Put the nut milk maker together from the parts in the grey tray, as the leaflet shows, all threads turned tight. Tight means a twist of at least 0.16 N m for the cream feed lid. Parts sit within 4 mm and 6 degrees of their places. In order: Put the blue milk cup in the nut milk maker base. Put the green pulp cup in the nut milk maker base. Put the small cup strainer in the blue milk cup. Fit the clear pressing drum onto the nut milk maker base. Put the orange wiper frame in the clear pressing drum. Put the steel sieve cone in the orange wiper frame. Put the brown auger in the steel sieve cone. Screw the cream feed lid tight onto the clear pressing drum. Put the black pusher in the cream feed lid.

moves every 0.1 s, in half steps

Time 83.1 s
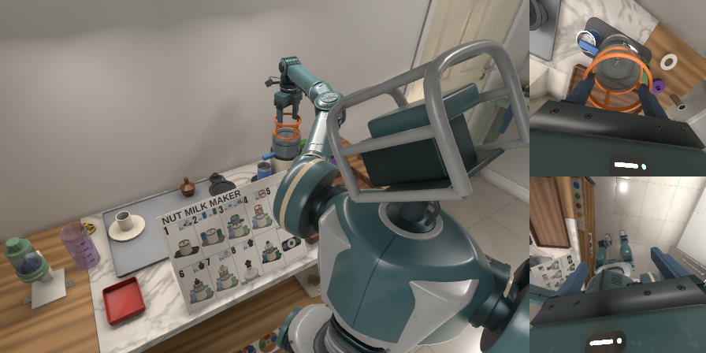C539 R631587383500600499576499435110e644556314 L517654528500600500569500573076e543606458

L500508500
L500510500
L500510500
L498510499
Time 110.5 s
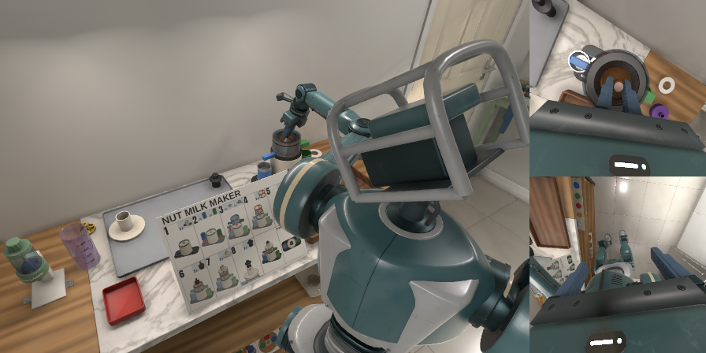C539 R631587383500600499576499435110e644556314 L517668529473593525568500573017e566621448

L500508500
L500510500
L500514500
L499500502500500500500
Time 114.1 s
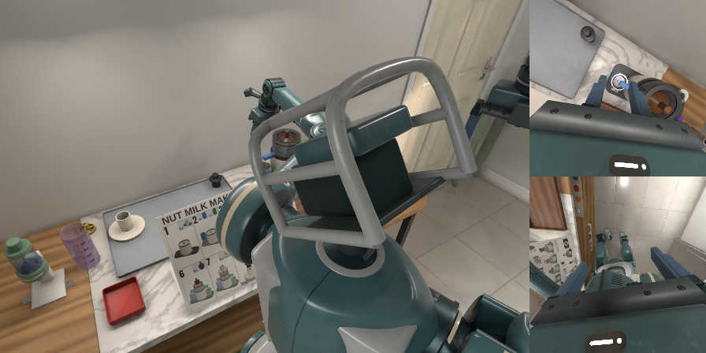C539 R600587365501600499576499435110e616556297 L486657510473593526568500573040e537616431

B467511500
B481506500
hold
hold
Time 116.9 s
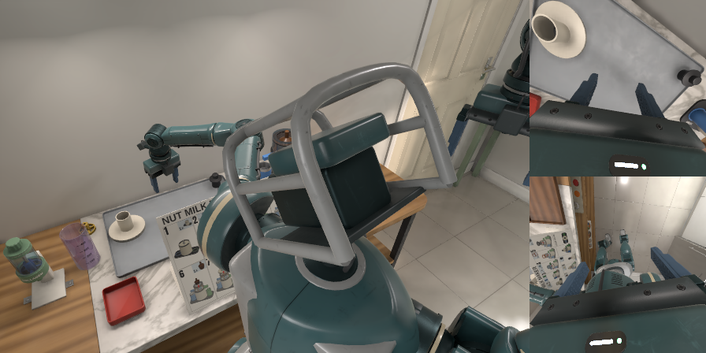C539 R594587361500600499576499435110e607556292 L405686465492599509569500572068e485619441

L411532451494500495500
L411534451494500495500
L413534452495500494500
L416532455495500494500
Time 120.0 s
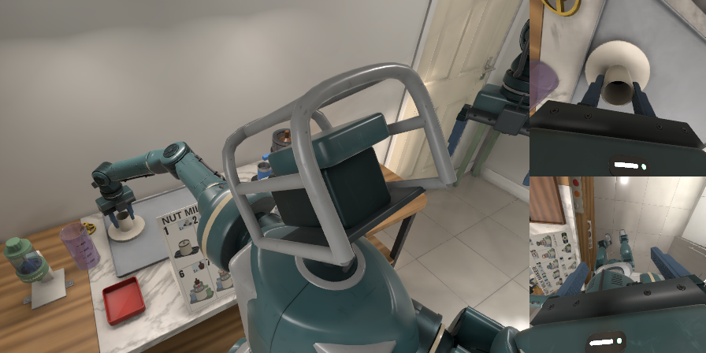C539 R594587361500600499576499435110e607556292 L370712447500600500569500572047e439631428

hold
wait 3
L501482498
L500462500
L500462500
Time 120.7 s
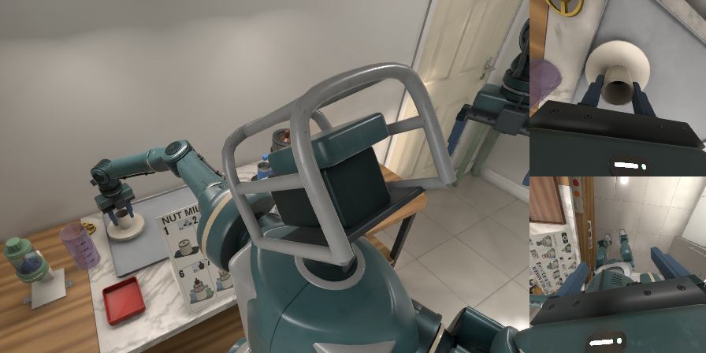C539 R594587361500600499576499435110e607556292 L370708447500600500569500572047e440629429

L500472500
L500486500
L500496500
hold
hold
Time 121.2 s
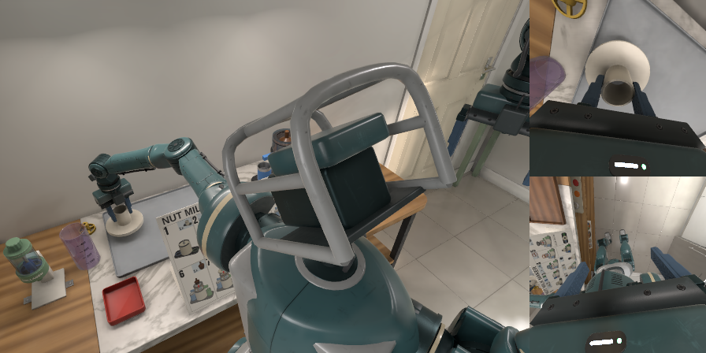C539 R594587361500600499576499435110e607556292 L371704447500600500569500572047e441628430

B504499500
B513496500
B527491500
B540487500
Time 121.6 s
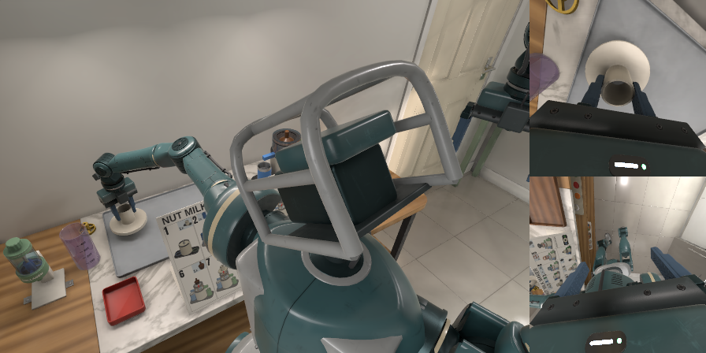C539 R598586364501600500576499435110e612556295 L375704450500600500569500572047e446628433

B549484500
B554482501
B555482501
B553483500
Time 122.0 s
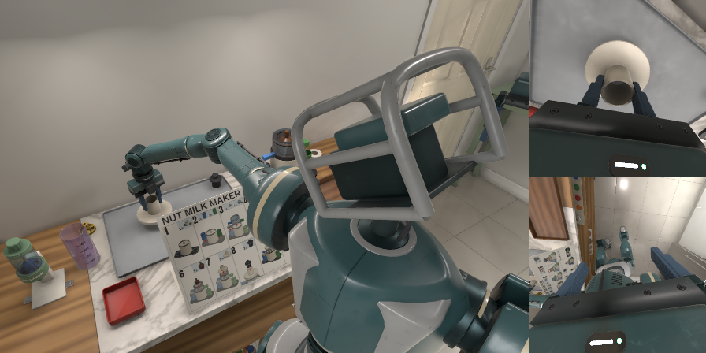C539 R620587377500600499576499435110e633556308 L396704462500600500569500572047e467628445

B546485500
B536488500
B523492500
B510497500
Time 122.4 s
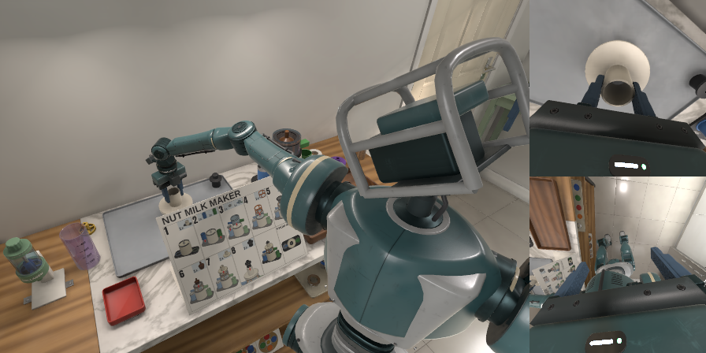C539 R635587386500600499576499435110e648556317 L412704472499600500569501572047e482628454

hold
hold
hold
hold
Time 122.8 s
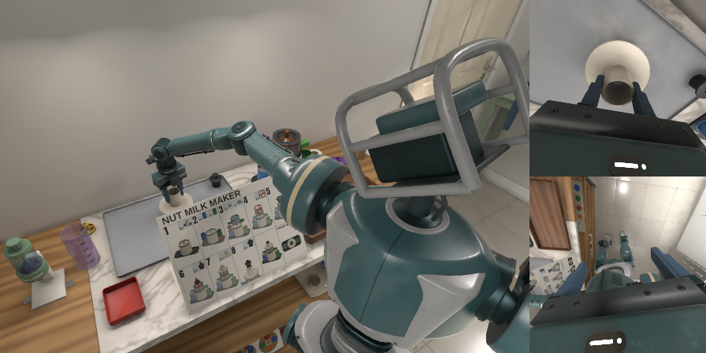C539 R634587386500600499576499435110e648556317 L411704471500600500569500572047e482628455

hold
hold
hold
L518488509
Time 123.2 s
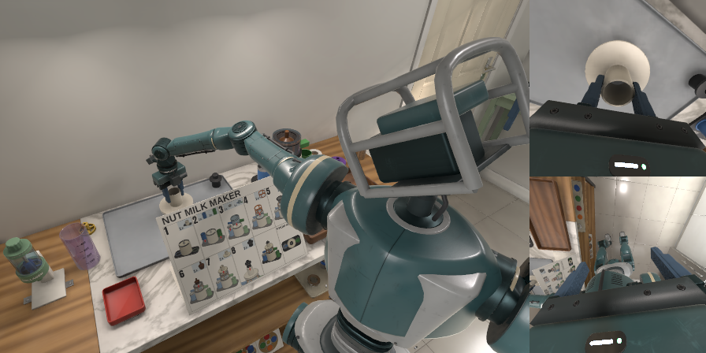C539 R635587386500600499576499435110e648556317 L411704472500600500569500572047e482628455

L538474520
L558460530
L571452536
L578446540
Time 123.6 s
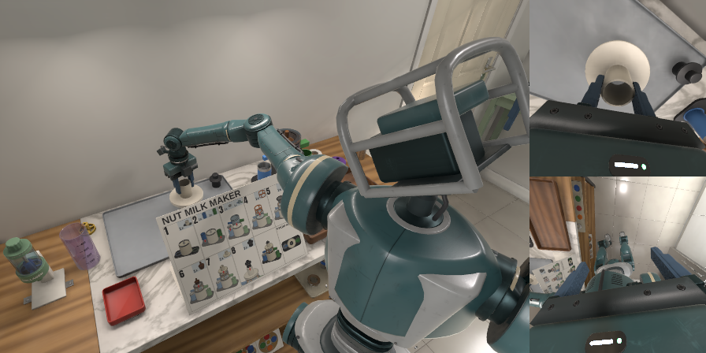C539 R635587386500600499576499435110e648556317 L423696478499600500569500572047e495624461

L578446540
L578446540
L578448540
L578448540
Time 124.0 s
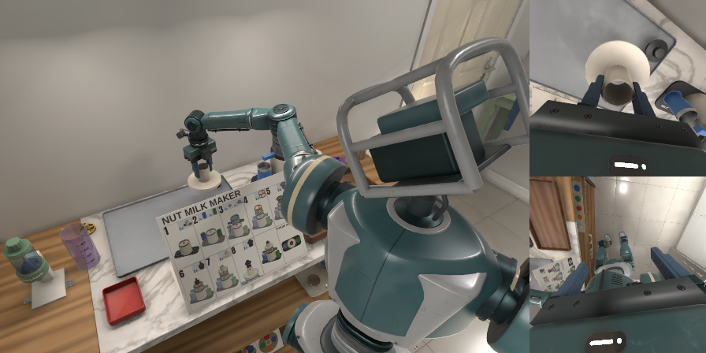C539 R635587386500600499576499435110e648556317 L440684487499600500569500572047e512618466

L578446540
L578446540
L578448540
L578448540
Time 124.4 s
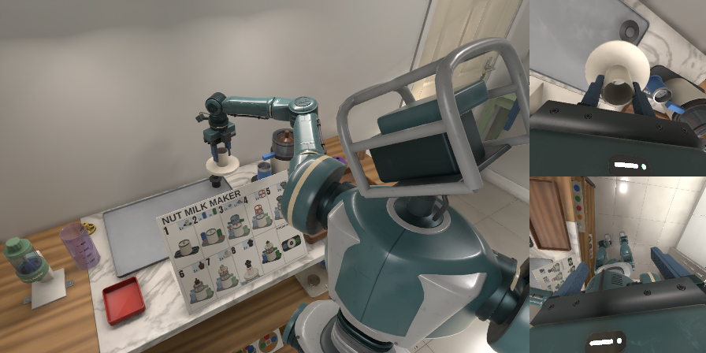C539 R635587386500600499576499435110e648556317 L458672496499600500569500572047e527613466

L578446540
L579446542
L579446542
L576446542
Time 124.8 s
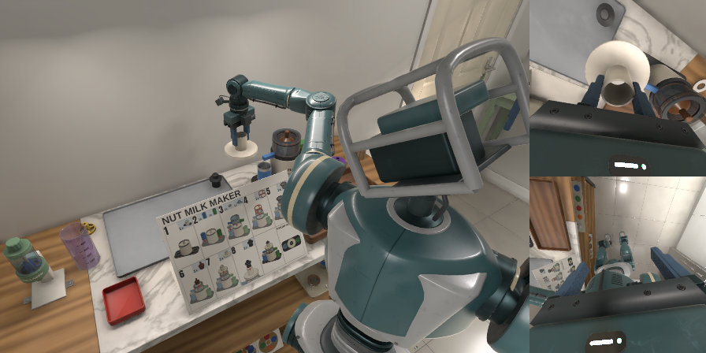C539 R635587386500600499576499435110e648556317 L475660505499600501569500572047e538608463

L578448540
L573452540
L568458536
L559466531
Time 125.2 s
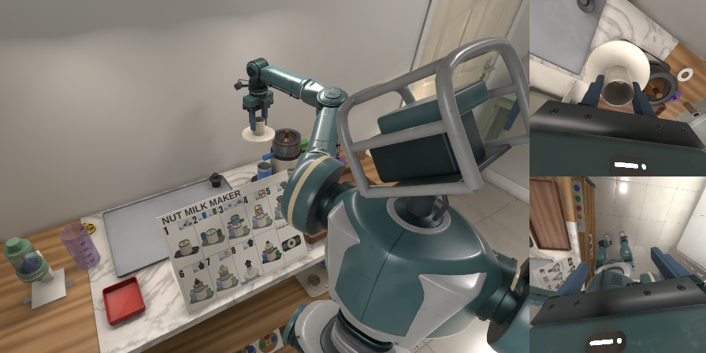C539 R635587386500600499576499435110e648556317 L491650514499600500569500572047e545604461

L549476525
L532492517
L520502510
L509504505
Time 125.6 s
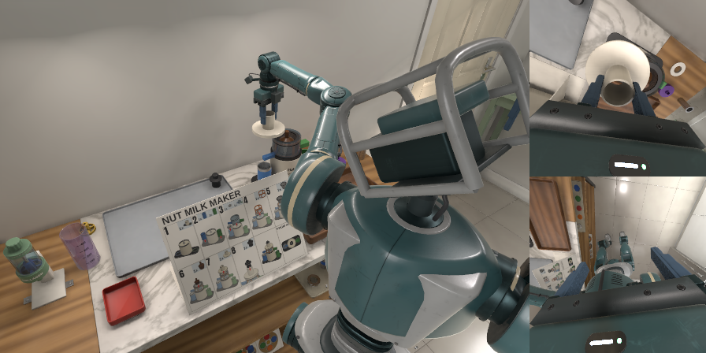C539 R635587386500600499576499435110e648556317 L499647518499600500569500572047e547603460

hold
L500500500498500499500
hold
hold
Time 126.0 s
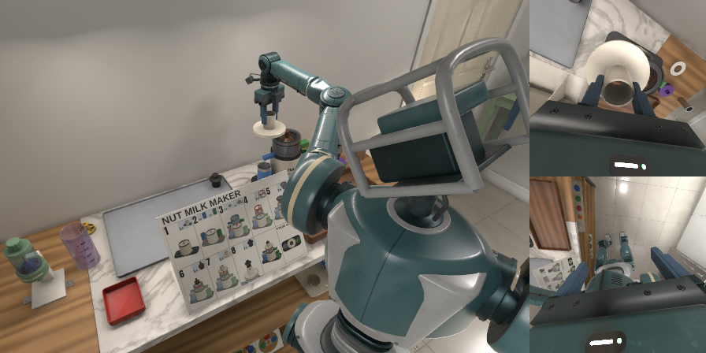C539 R635587386500600499576499435110e648556317 L500647518500600500569500572047e546603460

hold
hold
L517500511
L535502520
L547504524
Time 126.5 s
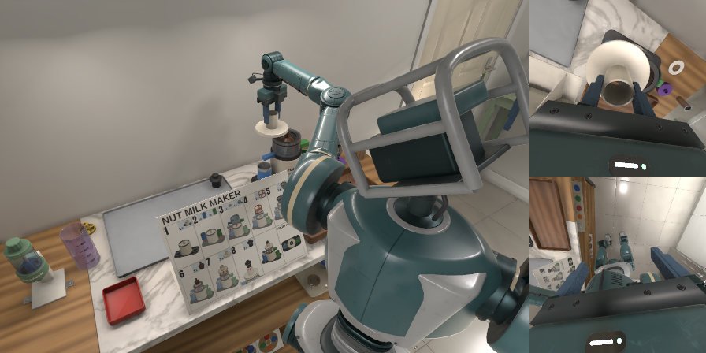C539 R635587386500600499576499435110e648556317 L503648520500600500569500572047e547604460

L550508527
L547514527
L544518525
L535522520
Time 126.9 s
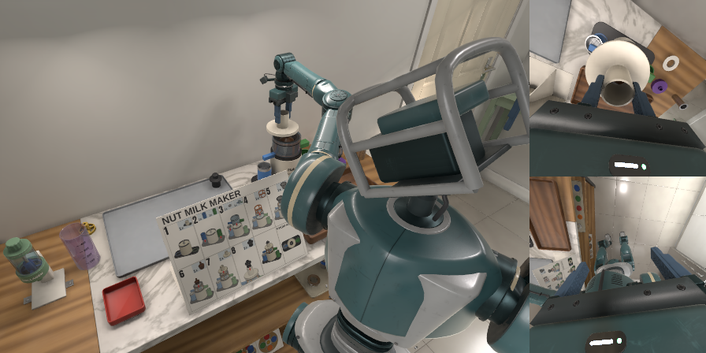C539 R635587386500600499576499435110e648556317 L514651526500600500569500572047e549606460

L526528513
L513528505
L503526502
L500520500
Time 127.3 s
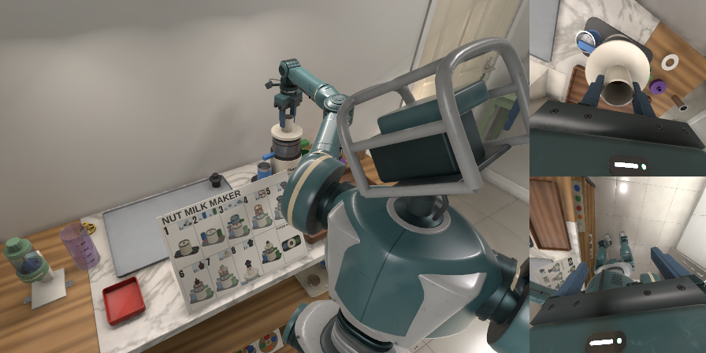C539 R635587386500600499576499435110e648556317 L517657528500600500569500572047e550609460

L500514500
L500506500
hold
hold
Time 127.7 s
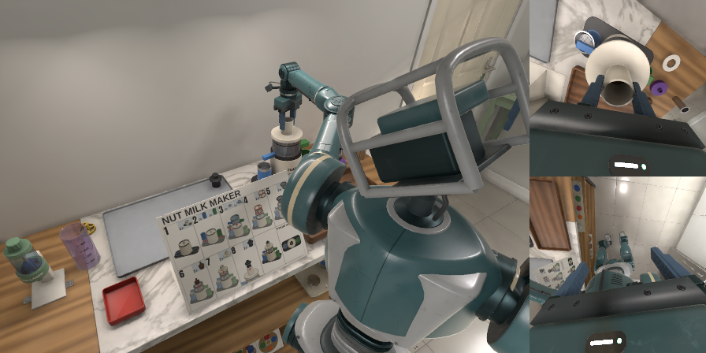C539 R635587386500600499576499435110e648556317 L517659528500600500569500572047e550610461

hold
L500500500
L500502500
L500504500
L500504500
L500504500500522500500
